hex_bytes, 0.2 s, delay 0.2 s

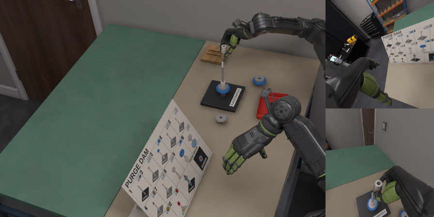R 130 1210 1527, -46 87 -19, -37 0 93, 13, tips 15 26 124, 16 63 126, 7 45 63, -10 43 56, -22 42 51. L 131 1095 860, 0 100 0, 98 0 21, 96, tips 15 12 123, 21 -106 124, 4 -106 125, -13 -107 122, -28 -104 102. Base. Camera 1459, -7 70 71, 99 10 0

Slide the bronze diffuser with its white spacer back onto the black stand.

8147D9838800800800FFF800800800800800800800800800800800800800800800800800800800800800000800800800800800800800800800800800800800800800800800800
